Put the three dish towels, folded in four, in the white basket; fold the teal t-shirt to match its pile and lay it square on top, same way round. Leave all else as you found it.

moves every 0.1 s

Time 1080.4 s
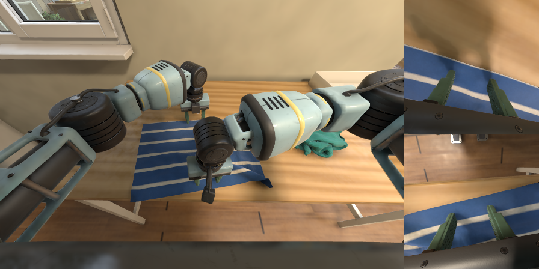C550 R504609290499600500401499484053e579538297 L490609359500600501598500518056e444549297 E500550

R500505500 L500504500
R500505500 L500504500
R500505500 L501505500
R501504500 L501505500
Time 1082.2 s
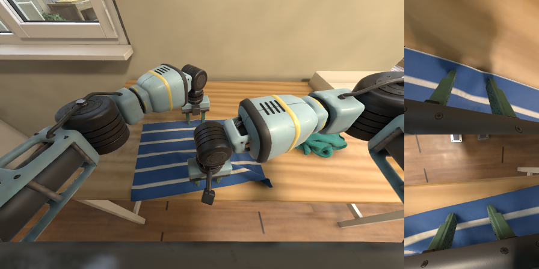C550 R505612290500600500401500484053e579539298 L490612360500600500598500517046e445551297 E500550

R500503500499500500490
L499504500500500500497
hold
hold
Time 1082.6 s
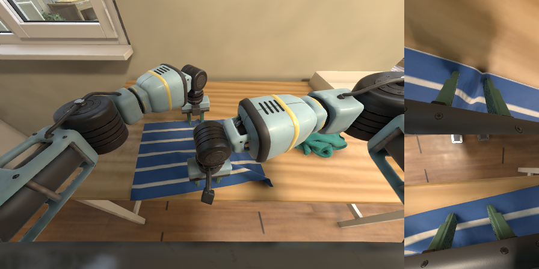C550 R505612290500600500401500484053e579539298 L490612359500600501599500517042e445551297 E500550

hold
hold
hold
L500503500499500500503
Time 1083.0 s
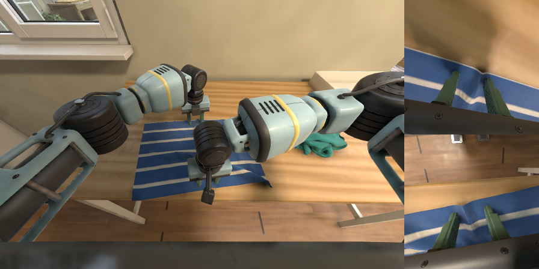C550 R505612290500600500401500484043e579539298 L490612359500600501599500517042e445551297 E500550

R500502500500500501490 L500504500499500500490
L500504500500500500490
R500503501
L499504500
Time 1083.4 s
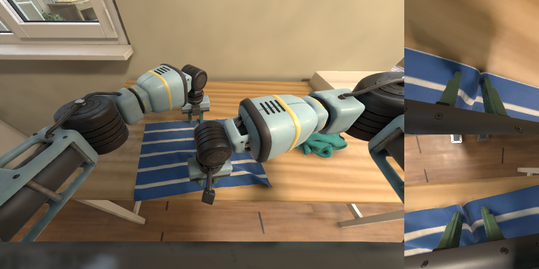C550 R505612290500600500401500484033e579539298 L490612360500600501599500517035e445551297 E500550

R500503500500500500490 L499504500499500500490
L499504500499500500490
L500504500500500500497
hold
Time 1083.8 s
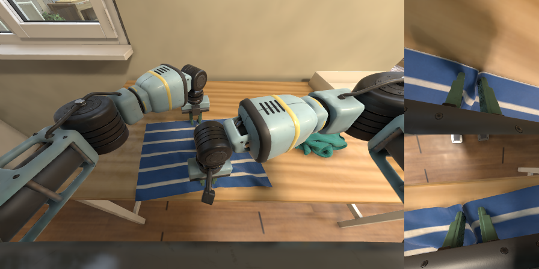C550 R505612290500600500401500484024e579539298 L490612360500600501599500517024e445551297 E500550

L499504500499500500497
hold
R499502500500500500490 L500504500500500500490
R499503500 L500504500500500500490
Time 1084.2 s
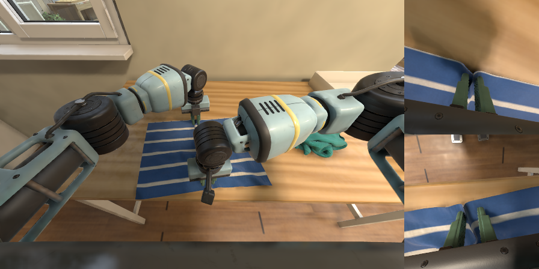C550 R505612290500600500401500484015e579539298 L490612360500600501599500517012e445551297 E500550

hold
R500503501500500501497
hold
R500503500
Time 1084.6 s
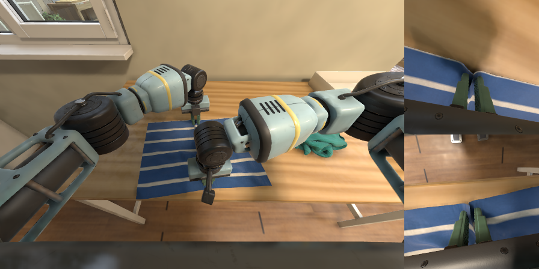C550 R505612290500600500401500484011e579539298 L490612360500600501599500517012e445551297 E500550

R500503500500500500494 L499504500500500500494
R500502500500500500494 L499504500500500501494
L499504500499500501494
R500503501
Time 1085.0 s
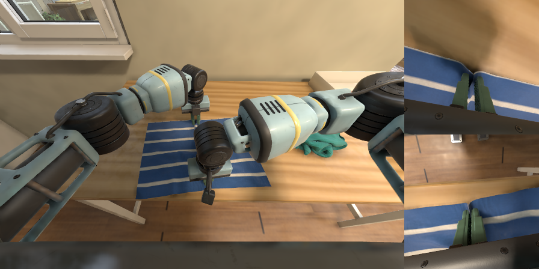C550 R505612290500600500401500484003e579539298 L490612360500600500599500517012e445551297 E500550

hold
hold
L500505500500500500495
hold
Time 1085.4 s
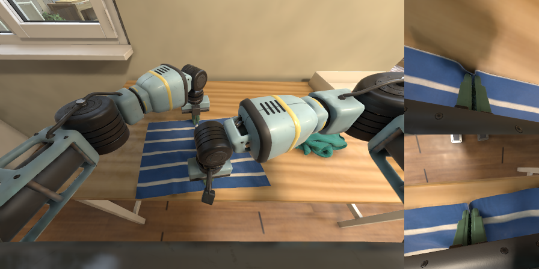C550 R505612290500600500401500484003e579539298 L490612360500600501599500517004e445551297 E500550

L499504500
hold
L499504500500499500490
hold
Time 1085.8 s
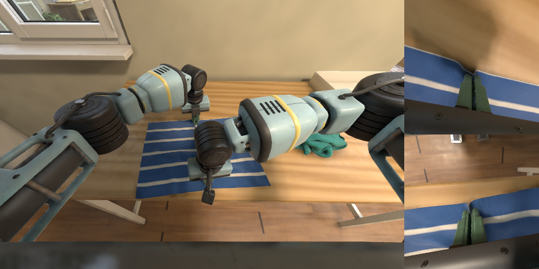C550 R505612290500600500401500484003e579539298 L490612360500600501598500518003e445551297 E500550

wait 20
L500505500
hold
L500504500
hold
hold
hold
hold
hold
hold
hold
hold
hold
hold
hold
hold
hold
hold
hold
hold
hold
hold
hold
R500496500500499500500 L499499500
R501490500 L498492500
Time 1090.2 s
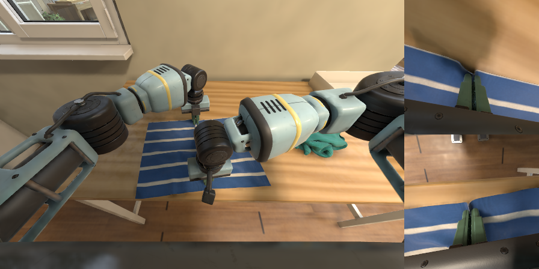C550 R505611290500600500401500483003e579539297 L490611359500600501598500518003e444551297 E500550

R502484500500498500500 L498485501499498500500
R502481500500497500500 L498481500
R502479500500497500500 L499480499500498500500
R502479501500497500500 L498479500500497500500
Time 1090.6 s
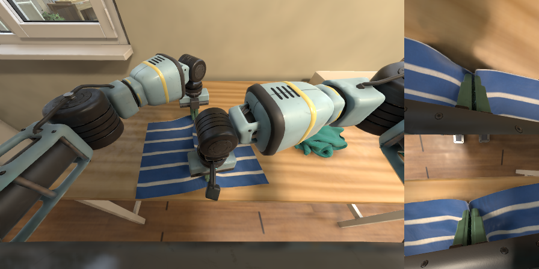C550 R506602290500600500402500479003e581535297 L489603359500600500598500521003e443548297 E500550

R502478500500498500500 L498478500
R502477500500498500500 L497478500500498500500
R503478500500497500500e503485498 L497478500500497500500
R502478500500497500500 L497478501499497500500
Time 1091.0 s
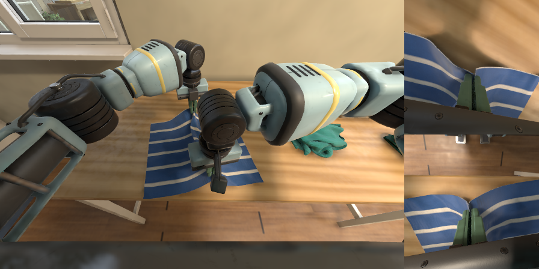C550 R507593290500600500403500475003e583530296 L488594359500600500597500525003e442543298 E500550

R502478500500497500500 L498478501499498501500
R503478500500497499500 L498479500500498501500
R503478501500498499500 L498479500500497500500
R503479502500498500500 L497478500500497499500
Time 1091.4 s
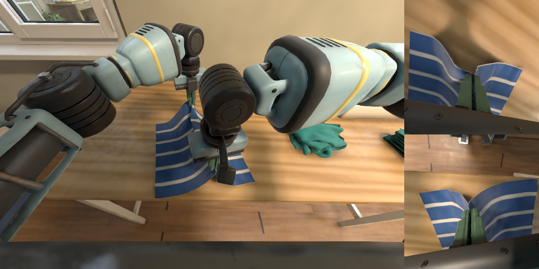C550 R508583290500600500404500472003e584525295 L487584360500600499596500528003e443538298 E500550

R505479503500496499500 L497479500500496499500
R507480505501495497500 L497480501501495498500
R508480506502495496500 L497480502502495497500
R509480506502494496500 L496480502502494496500
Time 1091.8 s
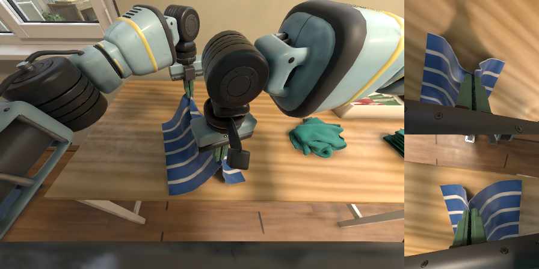C550 R511574293504600502407505465003e585520293 L486575360503600501594496535003e440534297 E500550

R509480507501494496500e503485494 L496480501501494496500e492488498
R509481507501494497500e503486494 L496481501501494497500
R509481507502495497500e502489495 L496481502502494497500
R510480507502495496500 L497480502502494496500
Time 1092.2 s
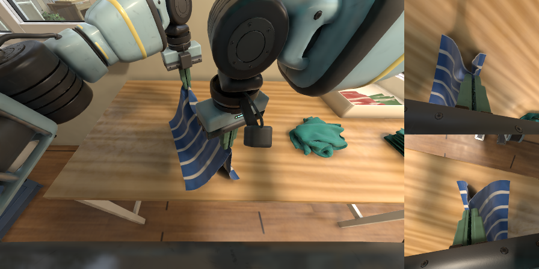C550 R515565295509600505410510457003e587514291 L484566361508600504590490543003e436529297 E500550

R510480508502494496500 L496480502501494496500
R509481508501494496500 L496481502501495497500
R510482508501494496500 L497482502502495497500
R510484509502495497500 L498484503502494496500
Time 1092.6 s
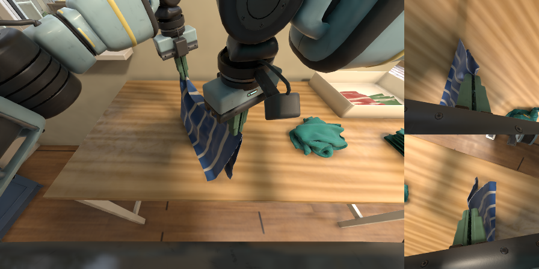C550 R519557299514599508415516449003e588510289 L483557361513599508585485550003e434525296 E500550

R511488512503495497500 L500488504502494496500
R513492515503494496500 L502492506502494497500
R514495517503494496500 L503495508503494497500
R514497518503495497500 L504497509503494497500
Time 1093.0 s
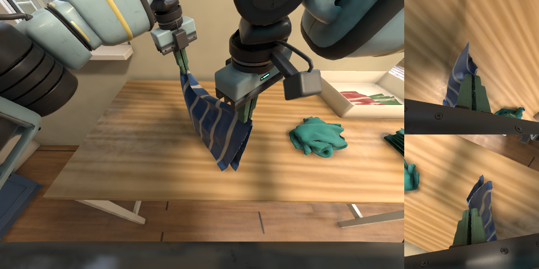C550 R525553306517598513421522443003e590509288 L483554364517598513580479556003e434524296 E500550

R515498518503495497500 L504498508503494497500
R515498519503494496500 L505498508504494496500
R514498519504494496500e507498496 L504498509504494496500
R514498519504494497500e508493493 L504498509503494496500
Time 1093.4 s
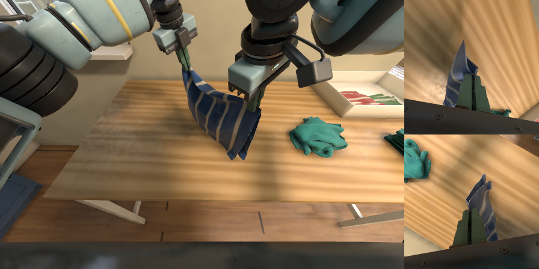C550 R531552314521596520427529438003e593509286 L485553368521596519573472562003e434524296 E500550

R514498519504494497500e507490492 L505498508503495497500
R515498518503494497500e507494494 L505498508503495497500
R514498518503495497500e507499496 L504498509503494497500
R514498519504495497500 L504498509503494497500
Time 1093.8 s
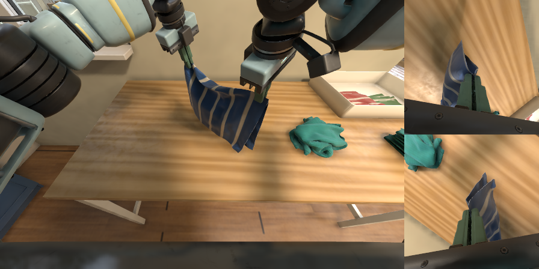C550 R537552322523594526434535433003e597507284 L487552372523594525566466567003e435524296 E500550

R514498519504494496500 L504498508503494497500
R515497519503494496500 L504497508504494496500
R514498519503494497500 L504498509504494496500
R514498518503494497500 L504498509503494497500
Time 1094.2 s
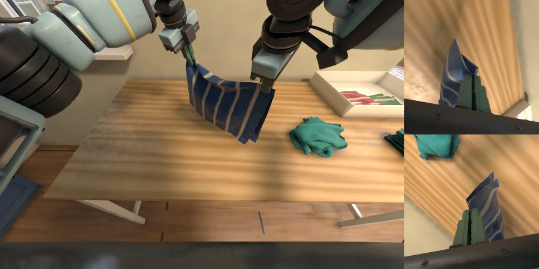C550 R543551331525591532442541429003e600508283 L489551375525591532558459570003e435525296 E500550

R514498518504495497500 L505498509503494497500
R514498519504495497500 L505498508503494497500
R513498518503494496500 L504498508503495496500
R513498516503494497500 L503498508503495496500
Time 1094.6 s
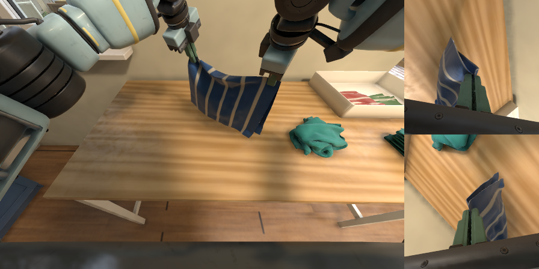C550 R549550339526588539451547427003e602510282 L490550379527588538550453573003e436525296 E500550

R511498514503496498500 L502498507503495497500
R509499512502497498500e503498497 L502499505502496499500
R505499507 L501499503
hold
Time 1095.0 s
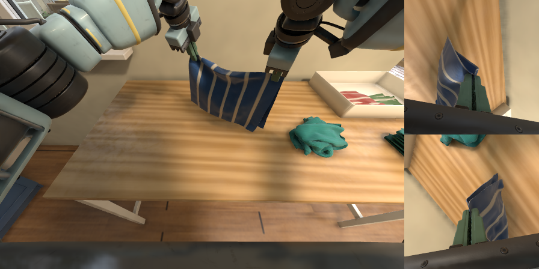C550 R552549343526587542454549426003e604510281 L491550381526587542546451574003e437525296 E500550

hold
hold
hold
hold
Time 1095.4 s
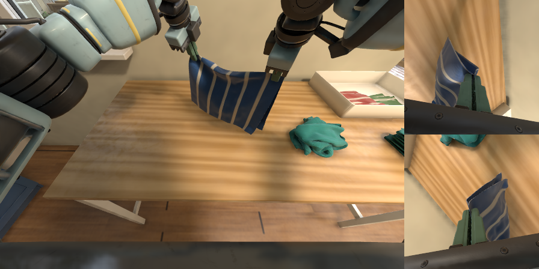C550 R552549343526587542454550426003e604510281 L491550381526587542546451574003e437525296 E500550

hold
hold
hold
hold
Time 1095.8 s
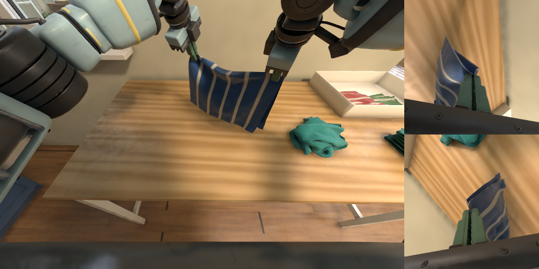C550 R552549343526587542454550426003e604510281 L491550381526587542546451574003e437525296 E500550

hold
hold
hold
hold
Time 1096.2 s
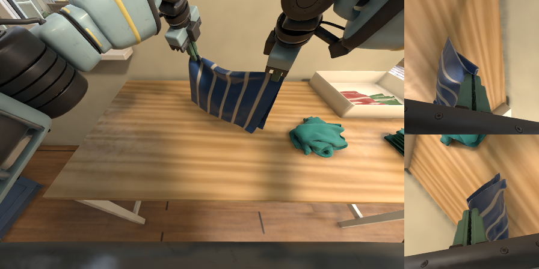C550 R552549343526587542454550426003e604510281 L491550381526587542546451574003e437525296 E500550

hold
hold
hold
hold
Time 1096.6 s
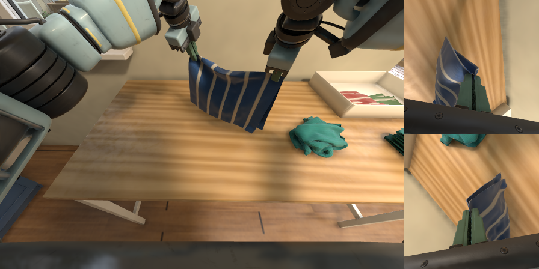C550 R552549343526587542454550426003e604510281 L491550381526587542546451574003e437525296 E500550

hold
hold
hold
hold
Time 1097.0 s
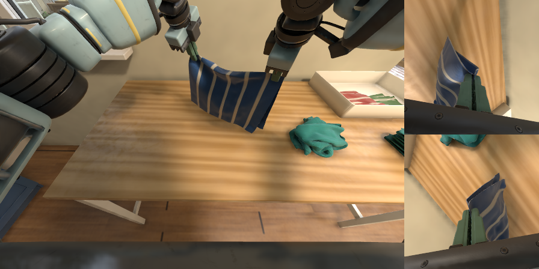C550 R552549343526587542454550426003e604510281 L491550381526587542546451574003e437525296 E500550

hold
hold
hold
hold
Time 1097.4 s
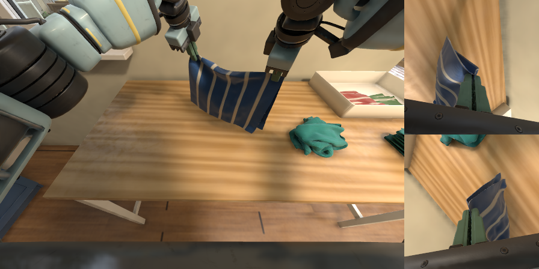C550 R552549343526587542454550426003e604510281 L491550381526587542546451574003e437525296 E500550

hold
R499504497 L499504498500500499500e492501500
R498508495501500500500 L497508495501500499500e483504501
R497512493 L494511494e479505500
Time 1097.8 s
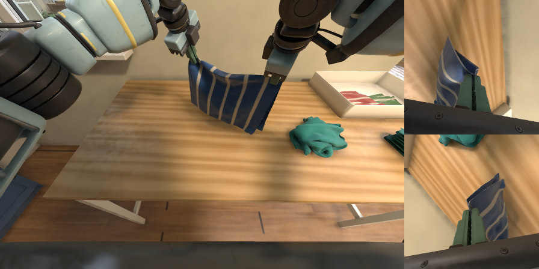C550 R552552341526586543454550427003e604510281 L490552380527587542546450573003e434526296 E500550

R497513491501500499500 L494512493501500499500e479507500
R496514490 L494513491
R495513490501500500500 L493513490501500499500
R494513489 L492512490
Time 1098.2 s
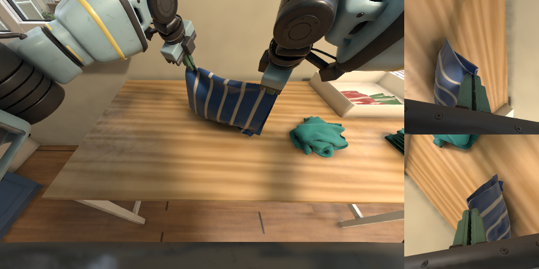C550 R550557337527586544455552427003e605512281 L487557376527586544546448573003e424529296 E500550

R493513488 L492513489
R493513488 L493512488500500499500
R492513488500500499500 L493513488
R492512488 L492512488
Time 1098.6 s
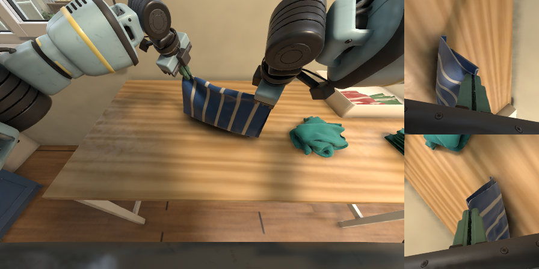C550 R547562332527585544455552428003e605514282 L484562371528585544545448572003e416533294 E500550

R492512488 L492512488501500500500
R493512488501500500500 L492512488
R493512488 L493512488500500499500
R492512488 L492512488
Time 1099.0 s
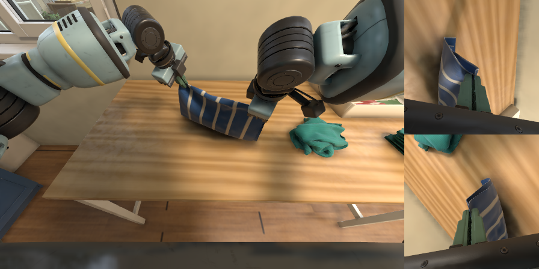C550 R544568326528585545455553428003e603515284 L481568365529585545545447572003e408536292 E500550

R492513488e494500504 L492512488
R492512488500500499500 L492512488501500500500
R492512488 L493512488
R492513487500500500500 L492514488500500499500
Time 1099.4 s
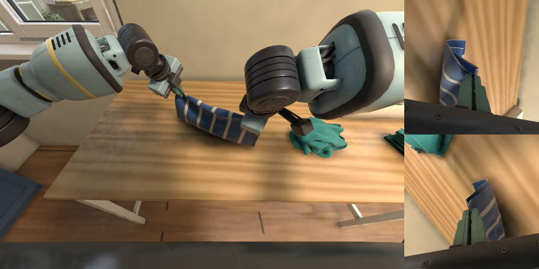C550 R540574321528584545456554428003e600517286 L478575360529584545545446571003e402540290 E500550

R492512488 L492512488500500499500
R493512488501500500500 L492512488
R493513488 L493512488
R492513488 L493512488501500499500
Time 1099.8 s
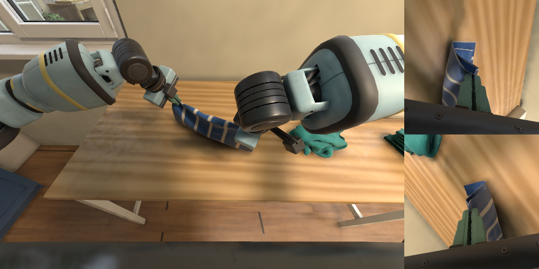C550 R537580315528584546455554429003e597519288 L474580355529584546545446571003e396543287 E500550

R492512488500500499500 L492512488
R492512488 L492512488
R492513488 L493512489
R493513488 L493513488
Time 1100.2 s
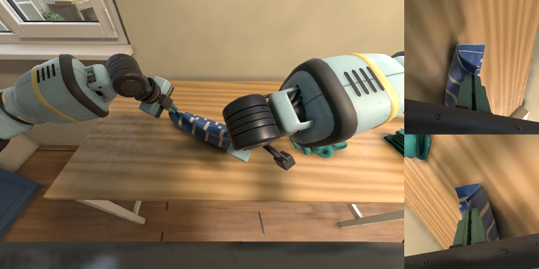C550 R534585310529584547456555429003e593521291 L471585349529584546544445571003e390546284 E500550

R493513488501500500500 L493513488501500499500
R492513488e486502505 L492512489
R492512488e486503506 L492512488e489503492
R492512488 L492512488
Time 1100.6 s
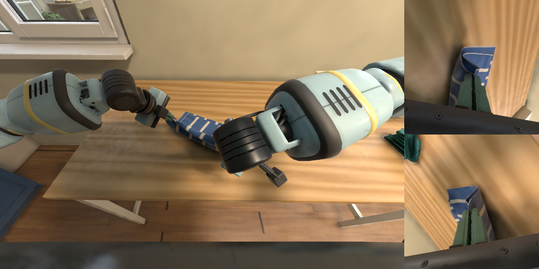C550 R530590305529583548456556430003e587523293 L468591344530583547544444570003e386549280 E500550

R493513488500500500500 L493512489
R493513488 L493514488
R492512489501500499500e483499505 L492513488501500499500
R492513488e480493504 L493512488
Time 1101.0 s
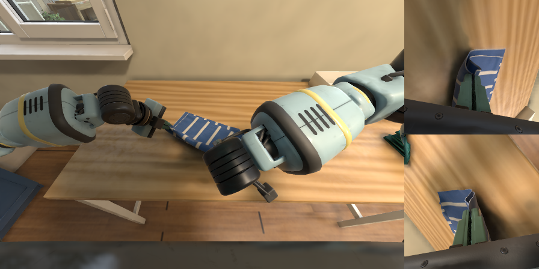C550 R527597300530582548456557430003e581526296 L464597339531582548544443570003e381551276 E500550

R492513488e480496503 L492512488
R493513488e485504504 L493513489
R493512489e485511504 L493512489
R492513488e484511504 L493512489
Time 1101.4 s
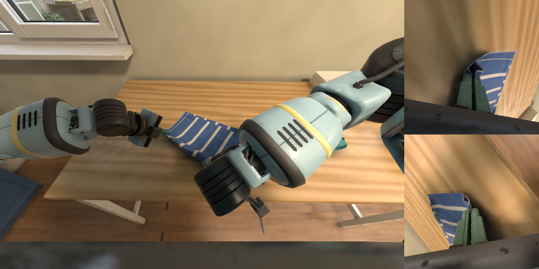C550 R524601295530582548456557430003e573527297 L462601335531582548544443570003e377553271 E500550

R492513488 L492513488
R493511489 L492512488501500499500
R493510489501500500500e483502502 L493510489
R493509490e480496500 L494508490
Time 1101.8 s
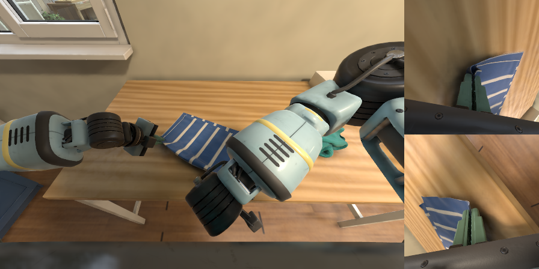C550 R521606290530582549457558431003e566530298 L458607329531582549543442569003e373556267 E500550

R494506492e483495500 L495506492
R497503495e491498500 L497503496
hold
hold
hold
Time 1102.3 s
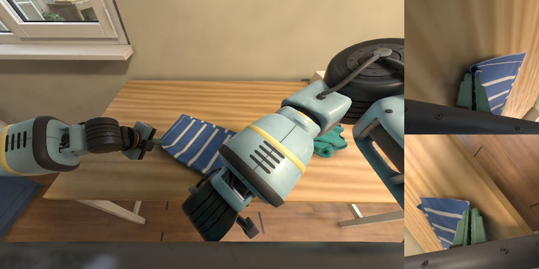C550 R520608288530582549457558431003e561529298 L457608327531582549543442569003e372556265 E500550

R500500500
R500500500500500500521 L500500500500500500521
L500499500
R500499500
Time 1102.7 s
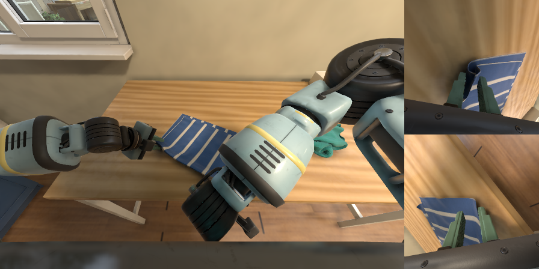C550 R520608288530582549457558431024e561529298 L457608327531582549543442569024e372556265 E500550

L500499500
R500498499 L499498499
R496494493 L496494494
R492489487 L492489487
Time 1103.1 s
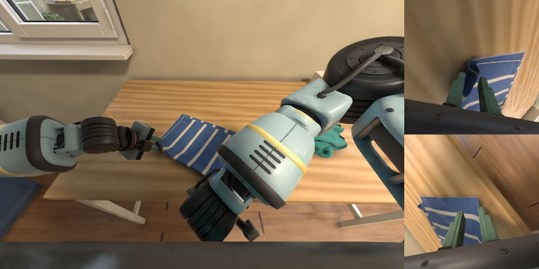C550 R518606286530582549457557431024e560528298 L456606325531582549543442569024e371555264 E500550

R488483481e476480494 L488483481
R487480479e474472492 L486481480
R492486486 L491487487
hold
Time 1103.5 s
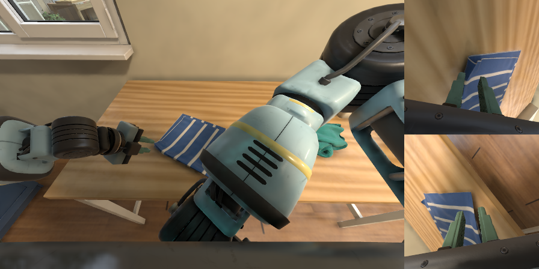C550 R515599279530581550457558431024e552520296 L452600319531581549543442569024e366552258 E500550

R501501501499500500500 L501500500
R500501501
L499500500
hold
